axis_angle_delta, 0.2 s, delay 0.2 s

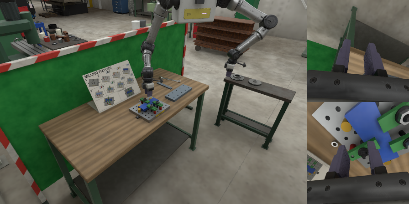R 342 -430 997, 0 0 -100, 97 23 0, 35. L 249 279 1040, 0 0 -100, 79 -62 0, 28. Base. Camera 1518 -625 1739, -81 16 -57, 20 98 -1

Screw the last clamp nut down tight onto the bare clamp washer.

right position: -3.2 -2.4 -0.4; rotation: 0.00 0.00 1.00 37.9
left position: 0.0 0.0 0.0
base: 0.0 0.0 0.0
